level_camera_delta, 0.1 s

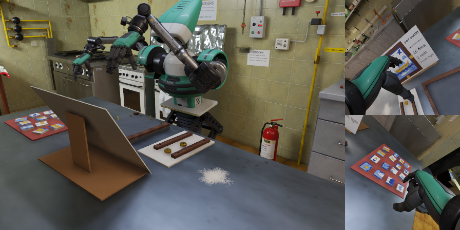R -505 287 1434, -2 100 -2, -66 -3 -75, 48, tips 15 4 124, 15 90 126, 6 44 74, -10 40 66, -22 39 60. L -189 159 969, -2 100 -2, 66 3 75, 96, tips 15 12 123, 21 -106 124, 4 -106 125, -13 -107 122, -28 -104 102. Base. Camera 468, 0 34 94, 100 1 0

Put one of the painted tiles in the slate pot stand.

R499501501500500500501t500500500i500500500m500500500r500500500l500500500 L498500501500500500500 B488475541
